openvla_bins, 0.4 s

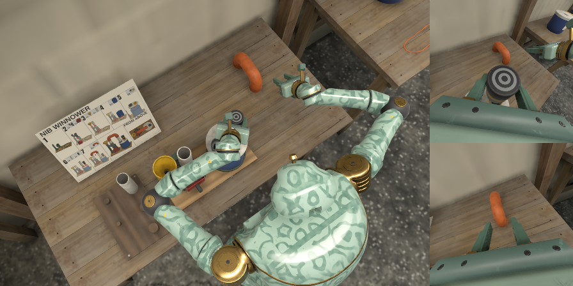R 271 -263 1453, -38 -43 82, 89 -40 20, 41. L 76 -86 1290, 17 -54 83, 98 20 -7, 55. Base. Camera 1495, 0 -33 -94

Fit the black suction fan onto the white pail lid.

128 128 128 128 128 128 95 132 134 143 127 129 131 92 128 128 128
